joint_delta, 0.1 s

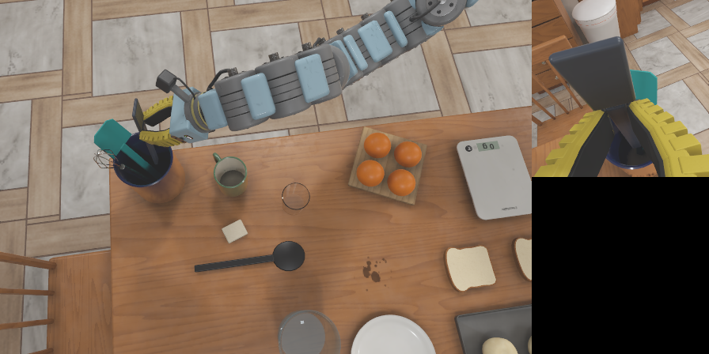R joints 13 16 17 21 -15 -31 38, 670 -523 323, 21 -81 -55, -97 -26 1, 15. Torso joints 498. Base. Camera 902 -225 1003, -29 -8 -95, -29 96 1

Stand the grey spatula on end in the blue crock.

R503485493496491516536497
